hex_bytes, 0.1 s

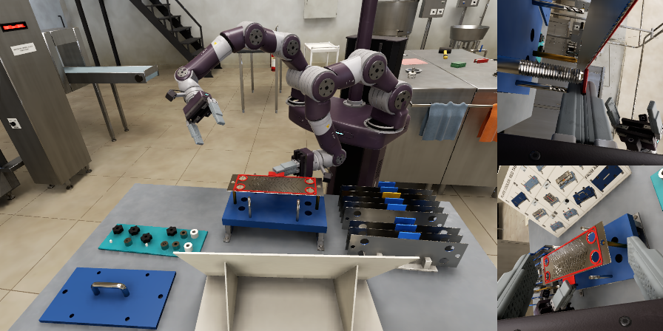R -138 353 789, 37 54 -76, -72 68 13, 93. L 72 491 759, -91 0 -41, -1 -100 1, 3. Base. Camera 651, -2 52 85, 100 4 0

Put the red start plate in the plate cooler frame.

8008008008008008000008027CE7FF800800800FFF800800800
